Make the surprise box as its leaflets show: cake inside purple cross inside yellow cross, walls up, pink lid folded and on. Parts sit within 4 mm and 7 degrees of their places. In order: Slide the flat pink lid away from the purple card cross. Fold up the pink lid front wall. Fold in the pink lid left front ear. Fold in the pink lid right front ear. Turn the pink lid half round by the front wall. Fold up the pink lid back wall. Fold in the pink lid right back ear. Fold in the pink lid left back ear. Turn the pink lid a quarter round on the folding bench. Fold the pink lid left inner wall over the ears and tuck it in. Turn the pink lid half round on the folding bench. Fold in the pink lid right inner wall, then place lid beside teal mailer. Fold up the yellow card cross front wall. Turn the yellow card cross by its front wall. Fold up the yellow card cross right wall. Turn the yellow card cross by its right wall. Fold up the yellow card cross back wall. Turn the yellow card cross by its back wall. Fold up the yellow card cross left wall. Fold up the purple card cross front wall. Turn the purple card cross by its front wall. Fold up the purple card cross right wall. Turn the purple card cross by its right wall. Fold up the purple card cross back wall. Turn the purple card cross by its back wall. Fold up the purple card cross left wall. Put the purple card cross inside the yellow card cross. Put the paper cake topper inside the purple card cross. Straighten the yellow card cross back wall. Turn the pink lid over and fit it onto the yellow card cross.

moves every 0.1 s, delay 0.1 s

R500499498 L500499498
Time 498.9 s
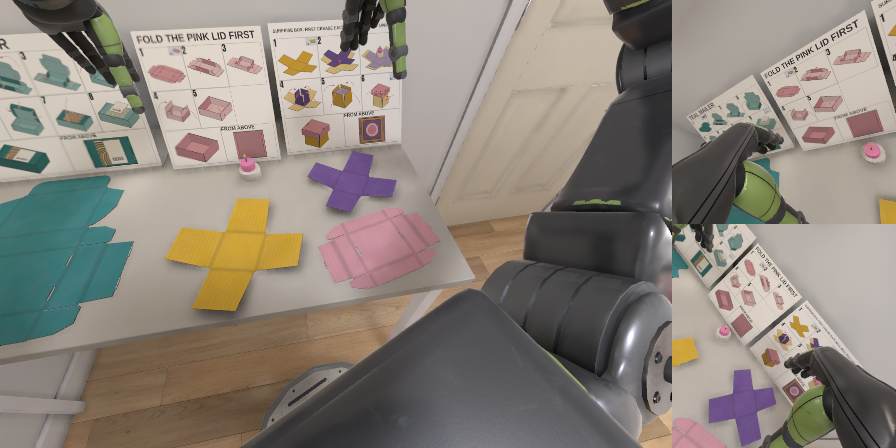C552 R512529349500600500448500586096t515488623i521606624m504606625r487607622l472604602e589522322 L421541350500600500552500415096t515512623i521394624m504394625r487393622l472396602e403529268 E469552

R500497498 L500497498
R499491499e500493500 L500491499e501493500
R499484499e500485500 L499484499e500485500
R499478498e500480500 L499478498e500479500
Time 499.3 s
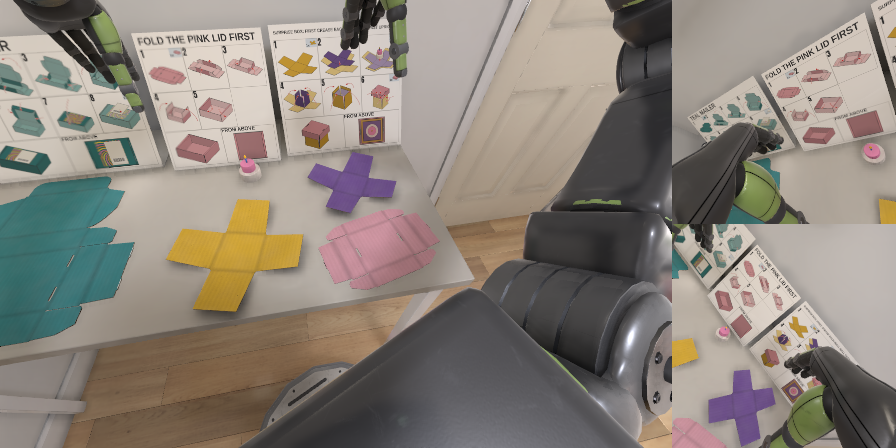C552 R512529349500600500448500586096t515488623i521606624m504606625r487607622l472604602e589522322 L422541350500600500552500415096t515512623i521394624m504394625r487393622l472396602e403529268 E469552

R500474498e499478500 L499474498e502477501
R500473498e499478500 L500474498e503477501
R500478498e500480500 L500478499e501480501
R500479499e500480500 L500479499e500480501
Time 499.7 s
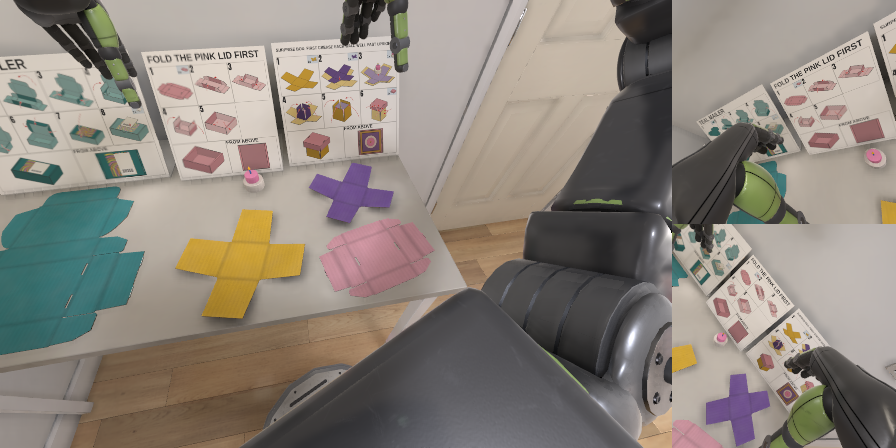C552 R512527349500600500448500585096t515488623i521606624m504606625r487607622l472604602e588522322 L421539350500600500552500415096t515512623i521394624m504394625r487393622l472396602e404528268 E469552

R499477499e500479500 L500477499e500478500
R499478498e500479500 L499478498e500479500
R500479498e500480500 L499479498e500480500
R500479498e501481500 L500479498e500480500
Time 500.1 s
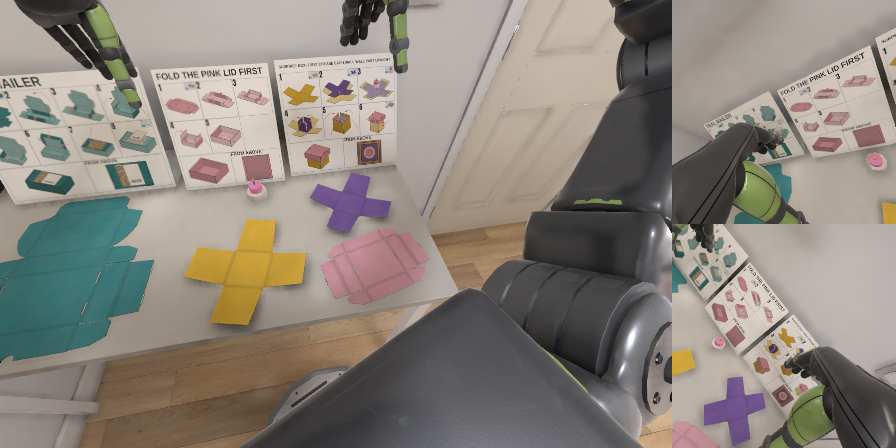C552 R512527349500600500448500586096t515488623i521606624m504606625r487607622l472604602e588522322 L421540350500600500552500415096t515512623i521394624m504394625r487393622l472396602e404529268 E469552

R500479498e500480500 L500479498e500480501
R500480498e501480500 L500480498e500481500
R499484498e502482500 L499484498e498483500
R499490498e501489500 L499491498e499490500
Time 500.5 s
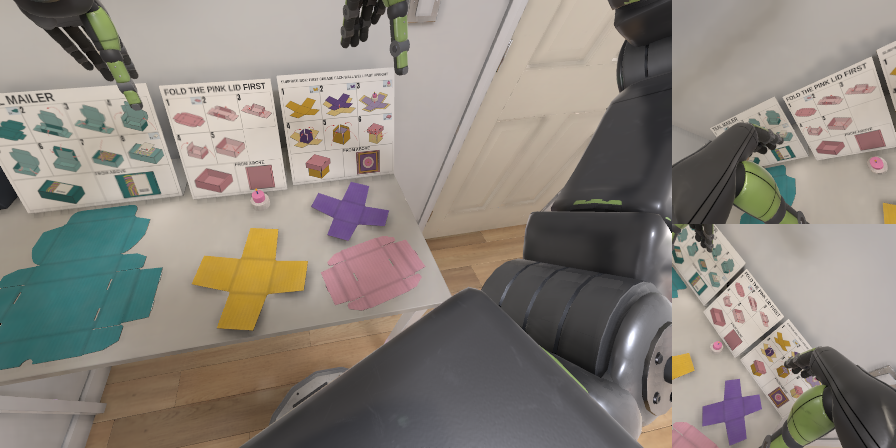C552 R512528349500600500448500586096t515488623i521606624m504606625r487607622l472604602e588522322 L422540350500600500552500415096t515512623i521394624m504394625r487393622l472396602e404529268 E469552

hold
R500499499
hold
hold
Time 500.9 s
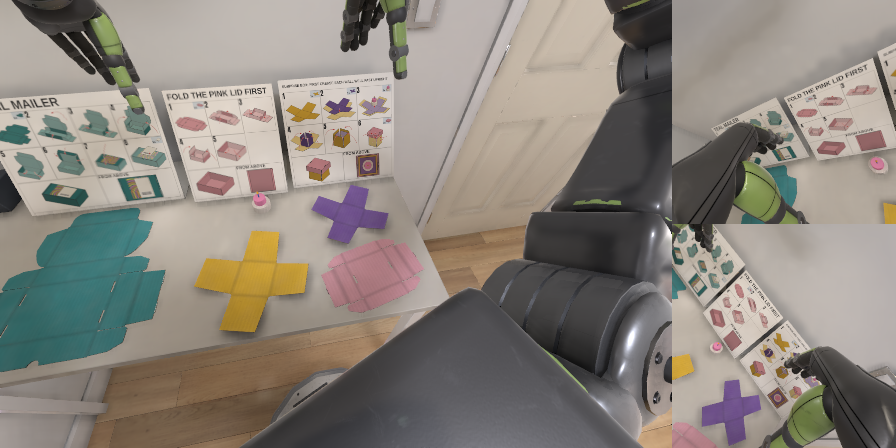C552 R512529349500600500448500586096t515488623i521606624m504606625r487607622l472604602e589522321 L421541350500600500552500415096t515512623i521394624m504394625r487393622l472396602e403529267 E469552

hold
B497498497
B490492491
B481485482
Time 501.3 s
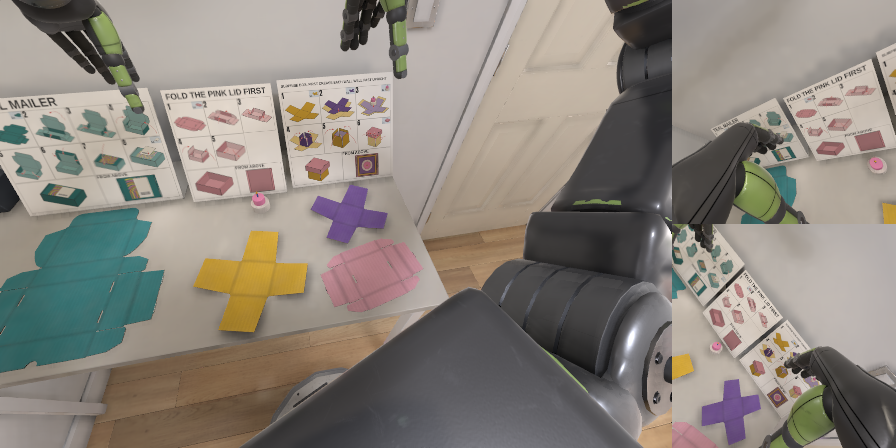C552 R512529349500600500448500586096t515488623i521606624m504606625r487607622l472604602e589521322 L422542350500600500552500415096t515512623i521394624m504394625r487393622l472396602e403529267 E469552

B472477473
B463471465
B456467459
B451464454
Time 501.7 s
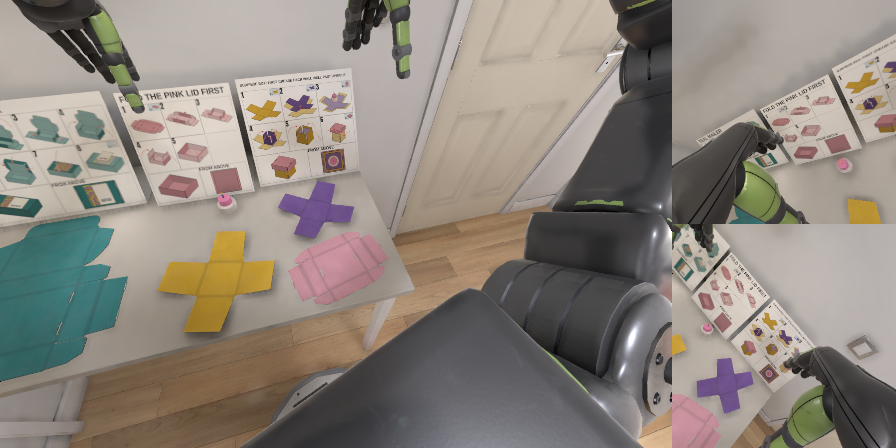C552 R513529348500600500448500586096t515488623i521606624m504606625r487607622l472604602e586522323 L422541349500600500552500415096t515512623i521394624m504394625r487393622l472396602e401528266 E469552

B449462452
B449461451
B450462453
B453464455
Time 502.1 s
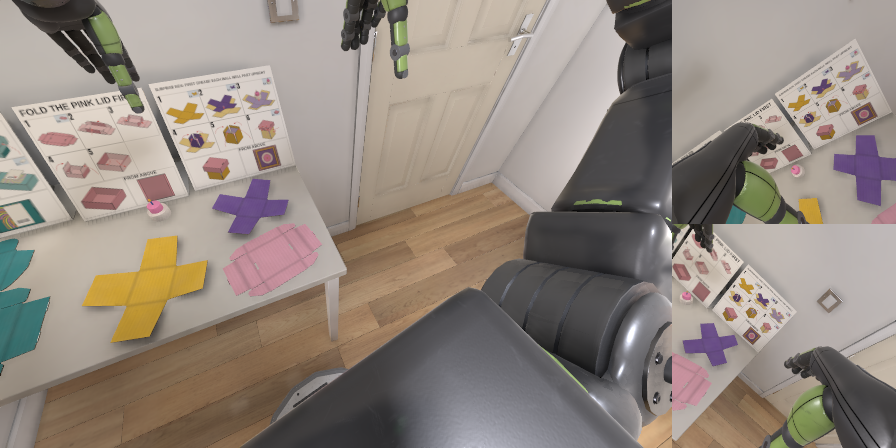C552 R512529349500600500448500586096t515488623i521606624m504606625r487607622l472604602e583522324 L422541350500600500552500415096t515512623i521394624m504394625r487393622l472396602e399528266 E469552

B458469461
B465474467
B473479474
B483486483
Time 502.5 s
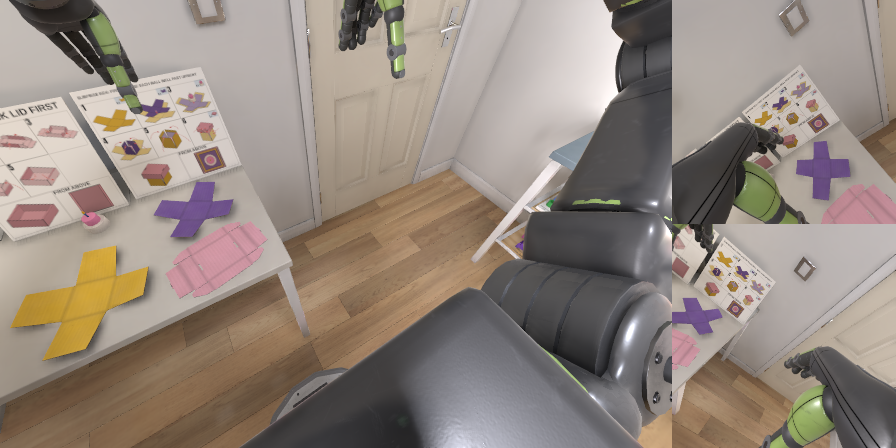C552 R511529349499600500448500586096t515488623i521606624m504606625r487607622l472604602e584521324 L420541350500600500552500415096t515512623i521394624m504394625r487393622l472396602e399529267 E469552

B493494492
hold
hold
hold
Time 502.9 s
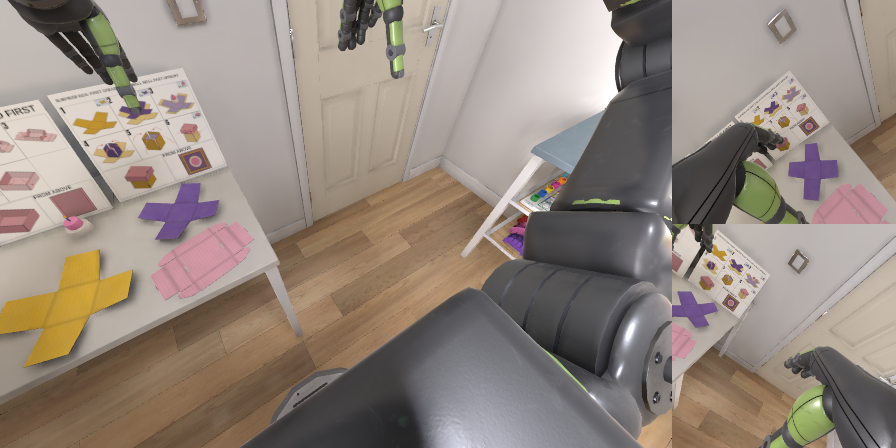C552 R511529349500600500448500586096t515488623i521606624m504606625r487607622l472604602e588521322 L420541350500600500552500415096t515512623i521394624m504394625r487393622l472396602e402529267 E469552

hold
hold
hold
hold
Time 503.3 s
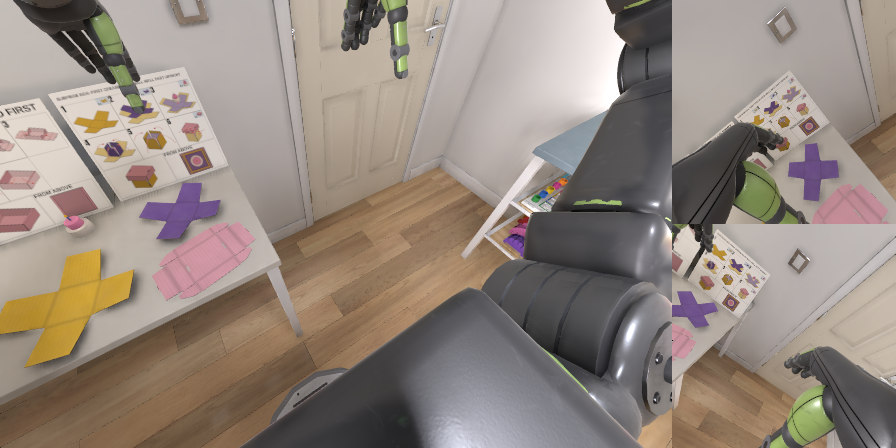C552 R512529349500600500448500586096t515488623i521606624m504606625r487607622l472604602e589522321 L422541350500600500552500415096t515512623i521394624m504394625r487393622l472396602e403528267 E469552

hold
hold
E501500
E514498
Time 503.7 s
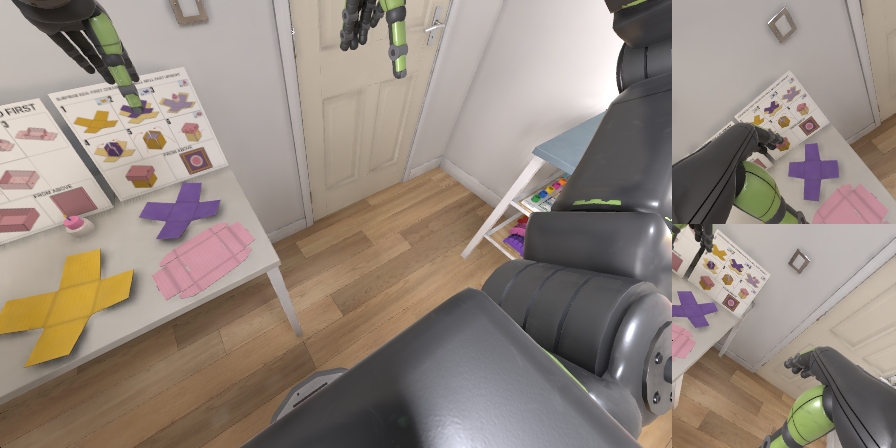C552 R512529349500600500448500586096t515488623i521606624m504606625r487607622l472604602e589521321 L421541350500600500552500415096t515512623i521394624m504394625r487393622l472396602e403529267 E469552

E541494
E574488
E601484
E612482
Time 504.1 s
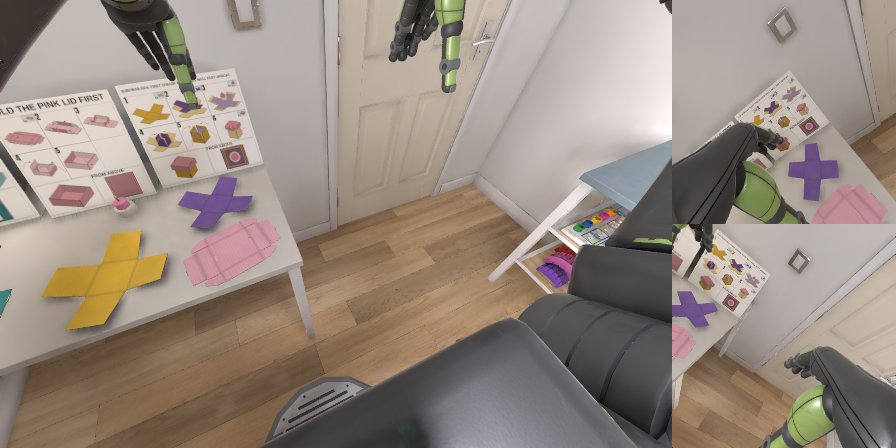C550 R535530343500600500466500594096t515488623i521606624m504606625r487607622l472604602e605522302 L446542362500600500535500406096t515512623i521394624m504394625r487393622l472396602e412529285 E480550

E604484
E577488
hold
hold
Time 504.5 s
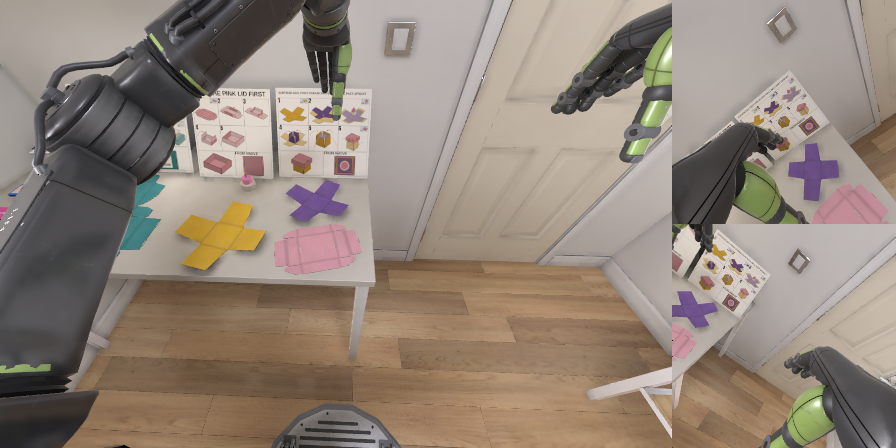C546 R577531318500600500507500600096t515488623i521606624m504606625r487607622l472604602e624523252 L504543371500600500494500400096t515512623i521394624m504394625r487393622l472396602e441530314 E504546

hold
hold
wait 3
Lt503498501i500498499
Lt530479502i501490496m500493499r500498499
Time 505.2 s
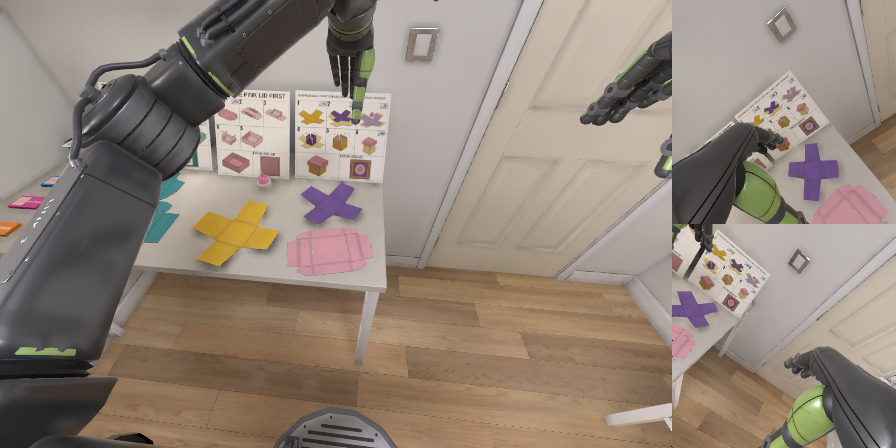C546 R581531315500600500511500599096t515488623i521606624m504606625r487607622l472604602e625523247 L509543371500600500490500401096t515512623i521394624m504394625r487393622l472396602e445531316 E506546

Lt555449491i503474485m500482496r499488496l498497498
Lt555422471i505467477m500468489r497480491l494491493
Lt521411454i505472477m500463480r496468480l490485487
Lt490432460i503482483m500476485r496476482l490483483
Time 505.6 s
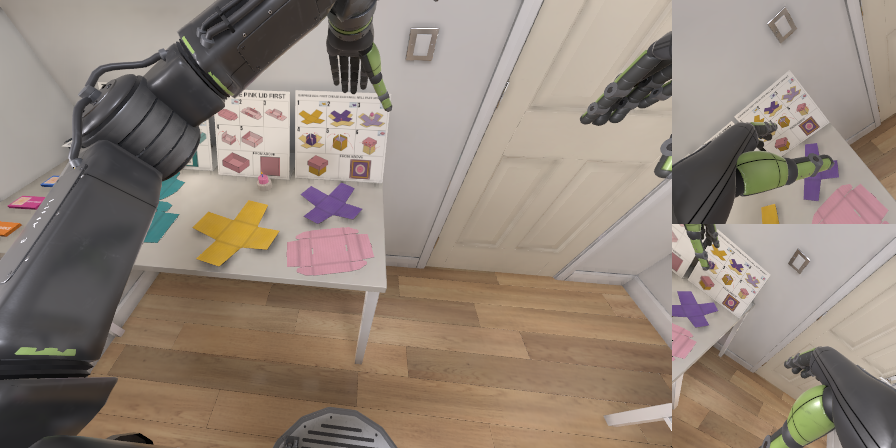C546 R581531315500600500511500599096t515488623i521606624m504606625r487607622l472604602e625523247 L509543371500600500490500401068t577451607i525368609m504368618r486377615l469392600e445531316 E506546

Li501492491m501489491l493489488
Lt485486493m501494494r499494493l497494493
Lt491494498i500499499l499496495
Rt504502501i500502499 Lt494497500i500499499m500497497r500498498l499497497
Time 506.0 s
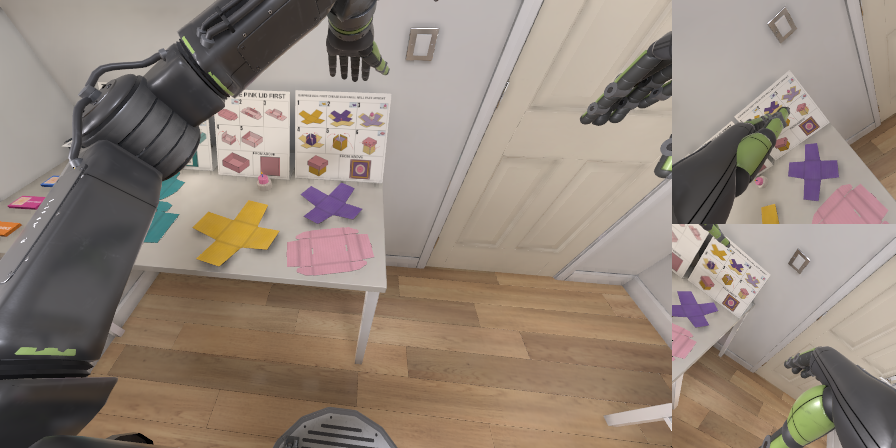C546 R581531315500600500511500599096t515488623i521606624m504606625r487607622l472604602e625523247 L509543371500600500490500401030t560399576i526359600m505348604r482357598l461380589e445531316 E506546

Rt531521502i501510496m500507499r500502499 Lt496498499
Rt555551491i503526485m500518496r499512496l498504498 Li500499498l499498497
Rt555578471i505533477m500531489r497520491l494509493 Lt500500499l500498497
Rt520589454i505528477m500537480r496532480l490515487 Lt499499500l500499499
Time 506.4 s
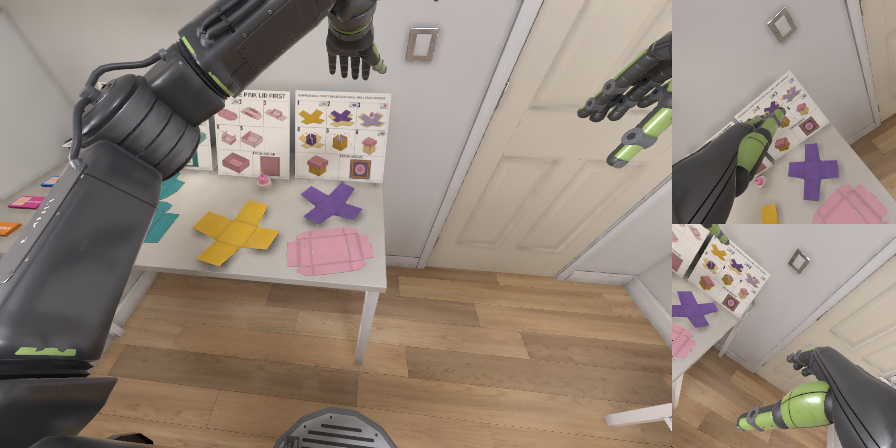C546 R581531315500600500511500599086t559519621i523622617m504619623r487614619l471606601e625523247 L509543371500600500490500401029t555396575i526359600m505347602r482355597l460377586e445531316 E506546

Rt489568460i503518483m501524485r496524482l490515485 Lt501500500i500499499
Ri501508491m501512490r498514488 Li500499499l500501501
Rt485514493m500506494r499506493
Rt492505498i500501499 Lt501500500i500499498
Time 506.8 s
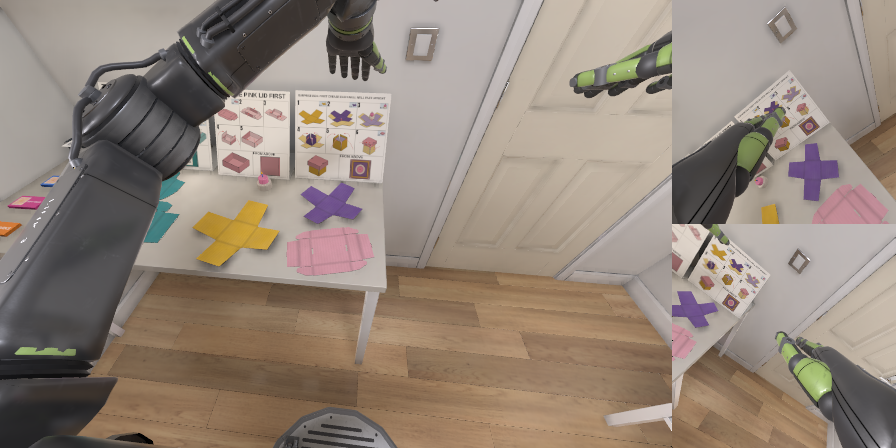C546 R581531315500600500511500599031t562599577i526642600m505650606r483642600l461619590e625523247 L509543371500600500490500401029t556396575i526359600m505347602r482355597l460377585e445531316 E506546

Rt495503500i500501499 Li501498497
R497500499500500501500t497502499 Lt499500500
R495501501500501503500i500501498 Lt498499500
R491503503500502506500t499501499
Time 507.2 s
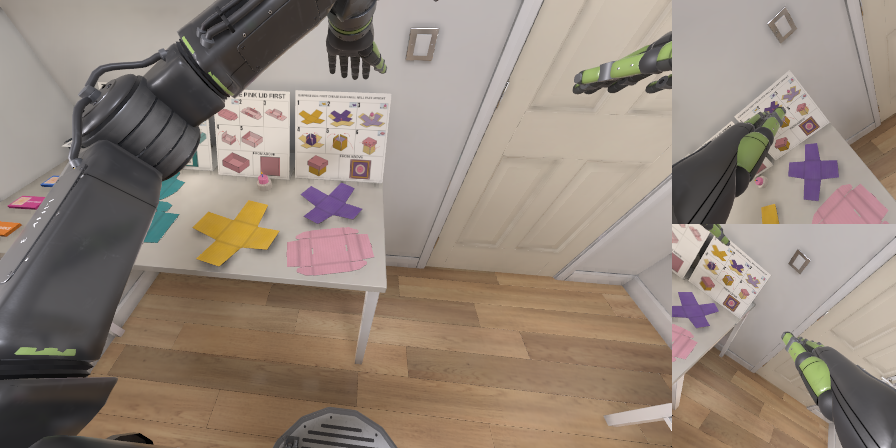C546 R580531315499600500511500599030t556603575i526642599m504653602r483644597l460620589e625524247 L509543371500600500490500401030t556396575i527357597m505347602r482355597l460377585e445531316 E506546

R488505505500503508500t499501499
R485506506500503511500i500501499 Lt501500500
R482507507499504514500t501500500i500501499
R479508508498506517500 Lt499500500
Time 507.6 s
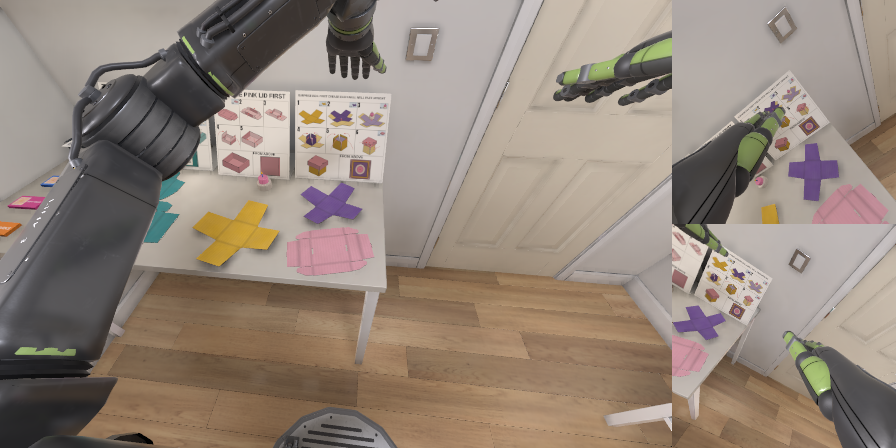C546 R574534318484599500515502599028t556604574i526641601m504653602r483645597l460620589e625525248 L509543371500600500490500401030t556396574i527357597m505347602r482355597l460377585e445531316 E506546

R476509508497507519500t499500500i500501498 Lt497499500
R473510509496508521500t497501500i501502497
R472509509495509524500 Lt499499500
R470509509493511527500t499501500 Lt501500500
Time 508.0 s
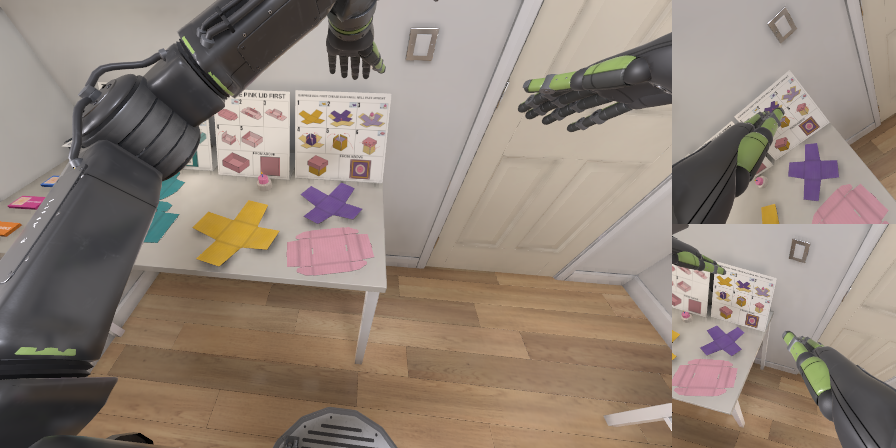C546 R563538323456590498523513596029t555604574i527642598m504653602r483645597l460620589e626527250 L509543371500600500490500401029t554396575i527357597m505347602r482355597l460377585e445531316 E506546

R469508509491512529500t501500500i500501499
R469507509488513531500 Lt499500500
R470505509486515533500t499500500e501516508 Lt500500499
R472504510483516534500t499500500e502518507 Lt501500500
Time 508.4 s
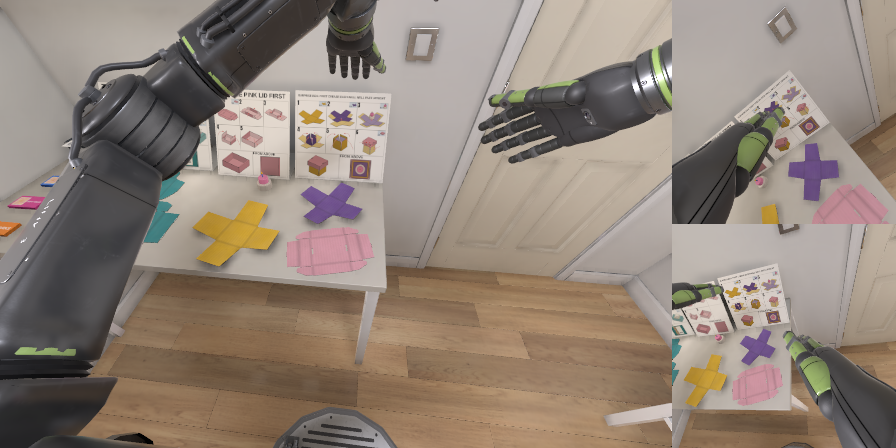C546 R549541327421561498529540587029t555604574i527644597m504653602r483645597l460620589e626532253 L509543371500600500490500401029t554396574i527357597m505347602r482355597l460377585e445531316 E506546

R474503510480517536500t501500500e501516506
R477502511476518538500e501516505
R481502512473519538500e502519504
R485503514471520539500
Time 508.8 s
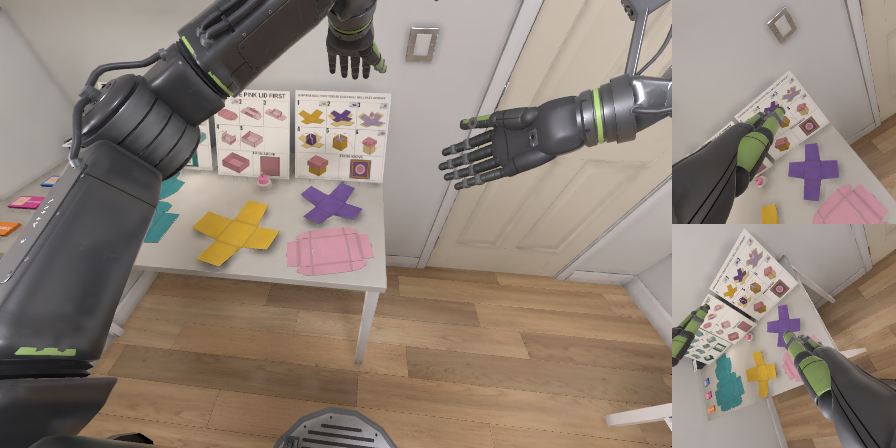C546 R537540333401511510515577561030t556604574i527644597m504653602r483645597l460620589e627539256 L509543371500600500490500401029t556396574i527357597m505347602r482355597l460377585e445530316 E506546

R489504516468519541500
R493505517464519543500
R496506518461518546500e500521504
R499508520457518550500e497524506
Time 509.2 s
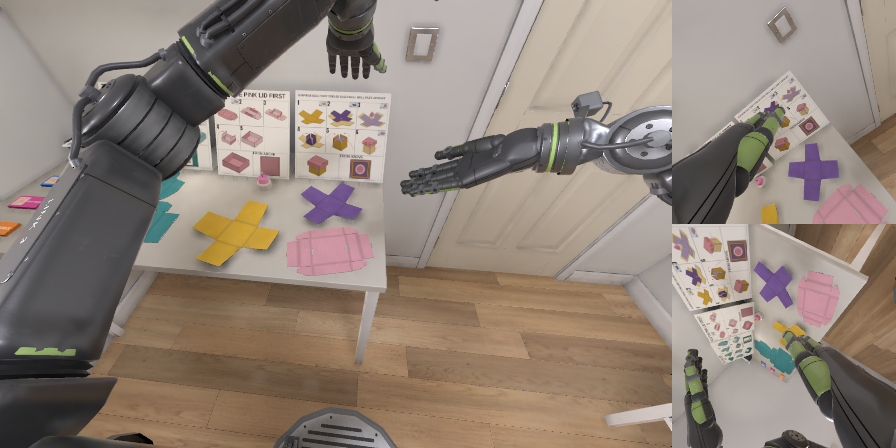C546 R534541342417465544470594517030t556604574i527644597m504653602r483645597l460620588e627546257 L509543371500600500490500401029t556396574i527357597m505347602r482355597l460377585e445530316 E506546

R501509523454517554500
R501510525455516553500
R501512524459514547500
R500515522464512540500
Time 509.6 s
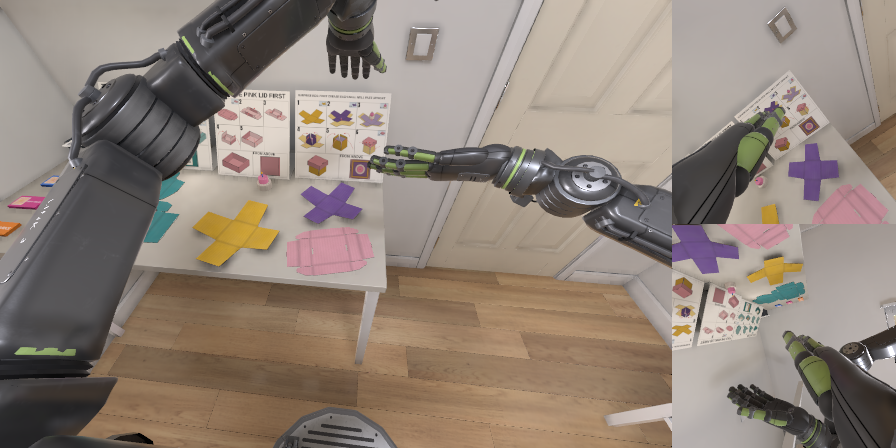C546 R537545354466463587411542483030t556604574i527644597m504653602r483645597l460620588e626556260 L509543371500600500490500401029t556396574i527357597m505347602r482355597l460377585e445530316 E506546

R498519519468511534500
R496523516469511529500e490514515
R495528513469510525500e490514514
R493534508468510522500e490513513
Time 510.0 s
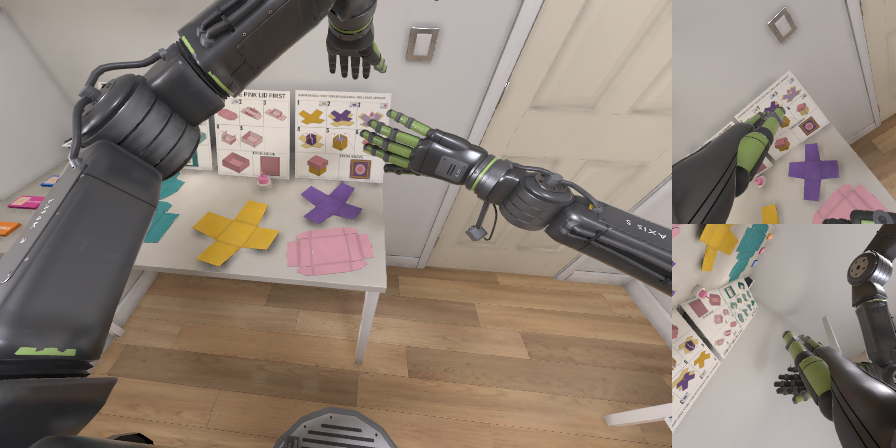C546 R537556363493500600401486493030t556604574i527644597m504653602r483645597l460620588e622562266 L509543371500600500490500401029t556396574i527357597m505347602r482355597l460377585e445530316 E506546

R490538504468509520500e489513513
R487542499467508518500e489511513
R486547493466508515500e488513512
R484552487464509514500e487515512
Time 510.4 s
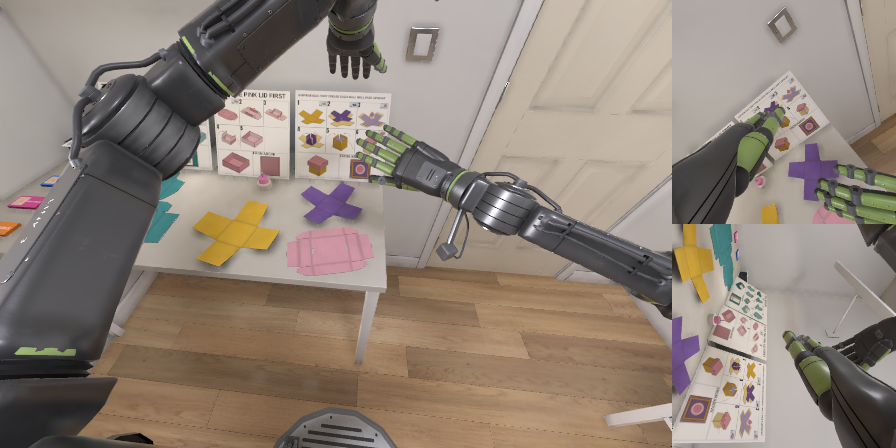C546 R534576365498547588410460520030t556604574i527644597m504653602r483645597l460620588e617567272 L509543371500600500490500401029t556396574i527357597m505347602r482355597l460377585e445530316 E506546

R482556481462511513500e485518512
R483558476463512511500e484519511
R486554475467512508500e484521508
R490549476471513506500e485521506
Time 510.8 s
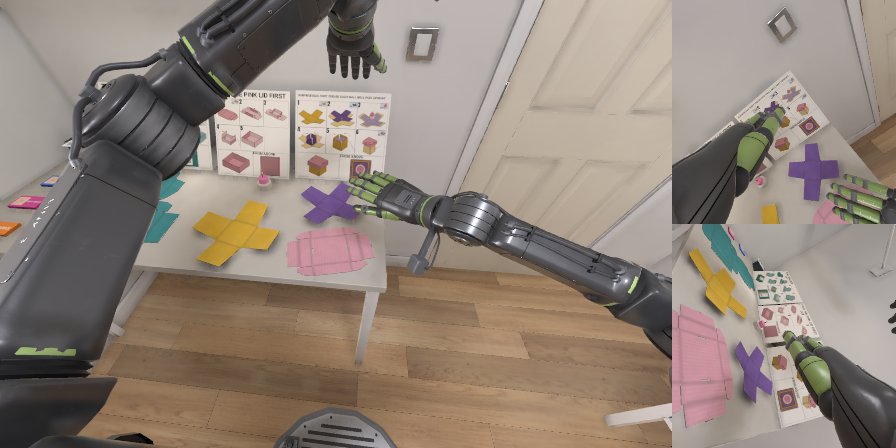C546 R527603355497586551424465555030t556604574i527644597m504653602r483645597l460620588e611575277 L509543371500600500490500401029t556396574i527357597m505347602r482355597l460377585e445530316 E506546

R493542478475514504500e486520504
R495536480479514502500e486519503
R496531482483513501500
R497526485487512500500
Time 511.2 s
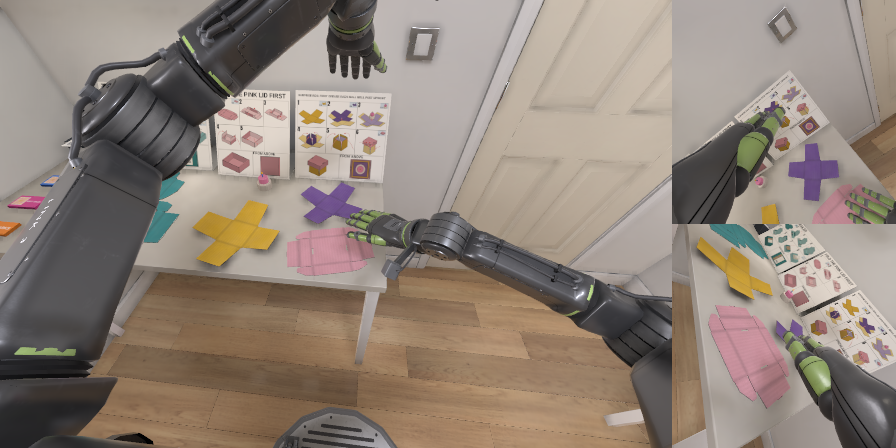C546 R524622345499598517440485578030t556604574i527644597m504653602r483645597l460620588e606584278 L509543371500600500490500401029t556396574i527357597m505347602r482355597l460377585e445530316 E506546

R498521487489510500500
R498515490492508500500
R499511492494506500500
R499506495497503499500
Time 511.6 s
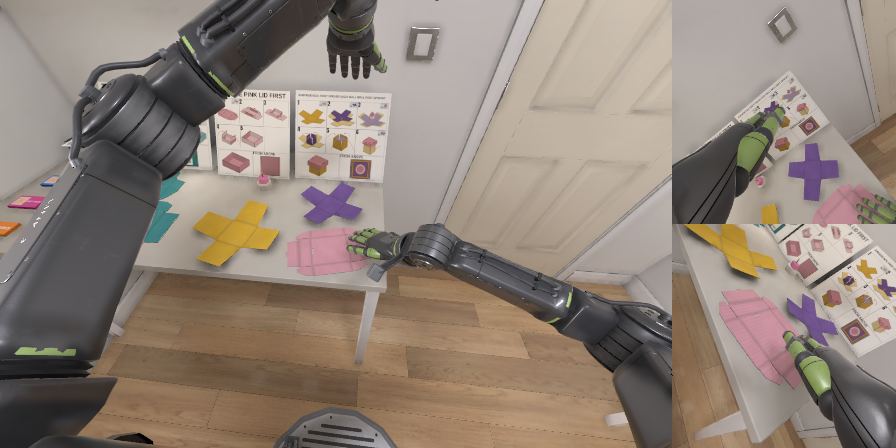C546 R524631339500600502452498588030t556604574i527644597m504653602r483645597l460620588e602589278 L509543371500600500490500401029t556396574i527357597m505347602r482355597l460377585e445530316 E506546

R499502497499501499500
hold
R499499499500500500500
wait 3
R500498499
R500497499
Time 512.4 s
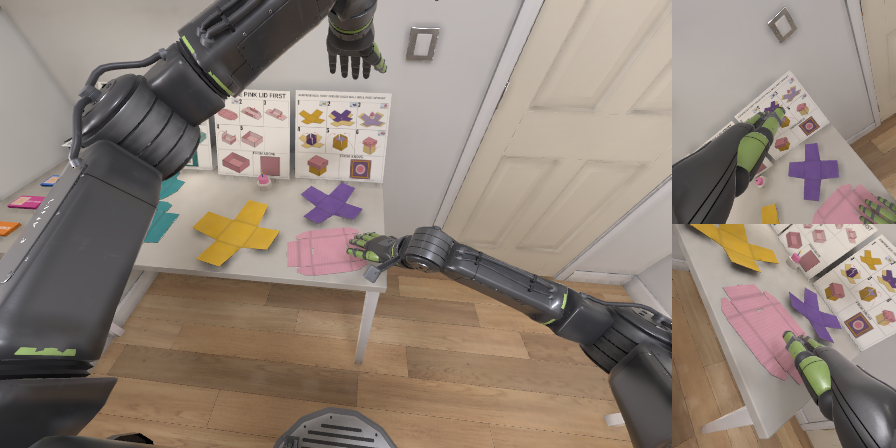C546 R524632338500600500453500588030t556604574i527644597m504653602r483645597l460620588e601590278 L509543371500600500490500401029t556396574i527357597m505347602r482355597l460377585e445530316 E506546

hold
hold
R499499499
hold
L496506495
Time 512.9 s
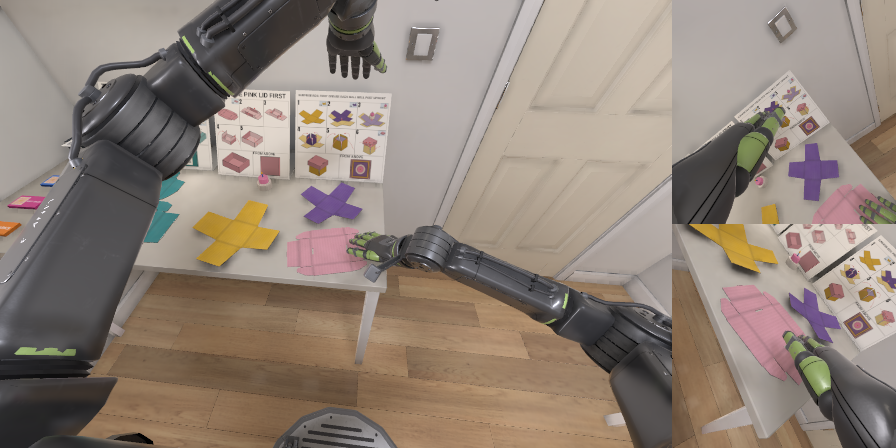C546 R524632338500600500453500588030t556604574i527644597m504653602r483645597l460620588e601589278 L509543371500600500490500401029t556396574i527357597m505347602r482355597l460377585e445530316 E506546

L487529486500501500500
L478550478500502500500
L473558475500502500500
L473559473500502500500e458540496
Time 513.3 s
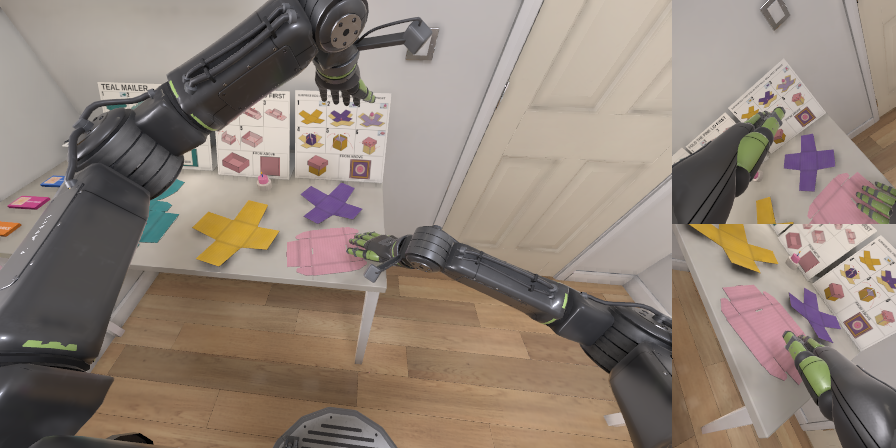C546 R524632338500600500453500588030t556604574i527644597m504653602r483645597l460620588e601589278 L503558364500600501488500401029t556396574i527357597m505347602r482355597l460377585e435539317 E506546

Re498503499 L475559473499502500500e460536491
L476558473499502500500e463533488
L476558474499502500500
L475558474500503500500
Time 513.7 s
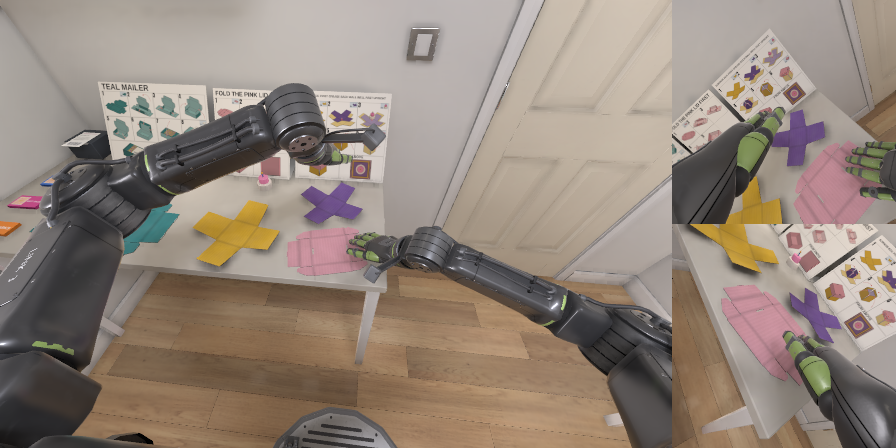C546 R524632338500600500453500588030t556604574i527644597m504653602r483645597l460620588e601590278 L493584353500600501485501401029t556396574i527357597m505347602r482355597l460377585e418556314 E506546

L475558474
L476558474499502500500
L476558474499502500500e470526473
L476558474500502500500e471520472
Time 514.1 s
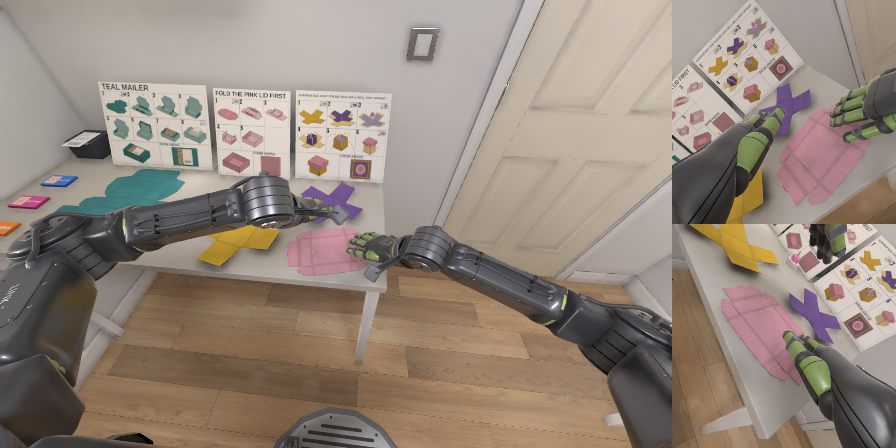C546 R524632339500600500453500588030t556604574i527644597m504653602r483645597l460620588e601590278 L482610343500600500482500402029t556396574i527357597m505347602r482355597l460377585e403570305 E506546

L475558474500502500500
L479550478500502500500
L488528487
hold
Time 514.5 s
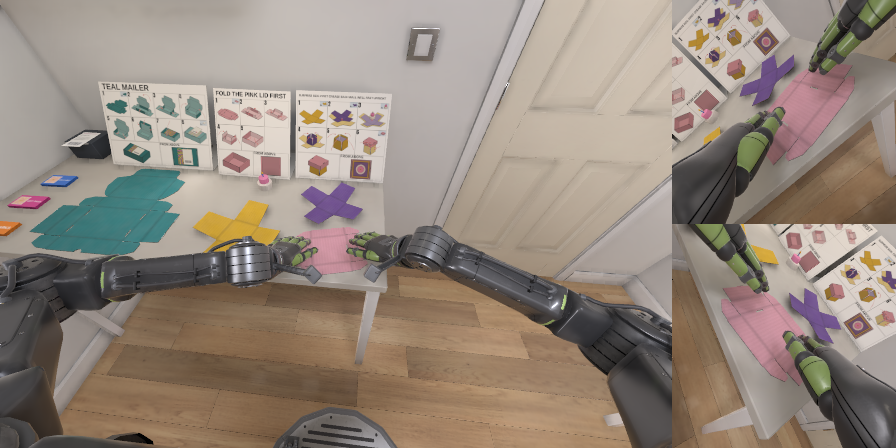C546 R524632339500600500453500588030t556604574i527644597m504653602r483645597l460620588e601590278 L472633333500600500479500402029t556396574i527357597m505347602r482355597l460377585e392579292 E506546

hold
hold
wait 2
L500498499
L501498499
